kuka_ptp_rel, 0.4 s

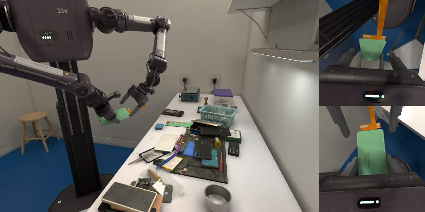R joints 65 1 -115 88 -36 14 -97, 183 184 887, -55 48 -68, 83 18 -54, 72. L joints 13 89 -61 118 -50 22 41, 186 253 917, -30 -63 -72, 84 18 -51, 89. Torso joints 850. Camera 1027 4 1214, -84 44 -32, 48 88 -3

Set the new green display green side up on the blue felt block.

R: GRIP(54.9)
L: PTP_REL {A1 -1.34, A2 -4.25, A3 -1.13, A4 -1.25, A5 0.82, A6 -3.84, A7 0.16}
L: GRIP(82.8)
